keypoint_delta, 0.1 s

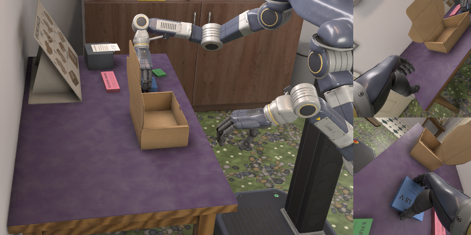R -66 857 1695, 0 100 0, 17 0 -99, 95, tips 15 -11 124, 21 99 125, 4 99 125, -12 99 122, -28 94 107. L 206 721 1098, -26 97 6, 94 26 -21, 40, tips 15 -19 124, 21 -74 125, 4 -75 125, -13 -75 122, -27 -77 109. Base. Camera 876, 3 51 86, 100 -7 0

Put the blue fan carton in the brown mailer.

R500476500502500485497499515t501521504i500489502m500493500r500497501l500500500 L500500500504501499496499501t500500500i500500500m500500500r500500500l500500500 B500500500
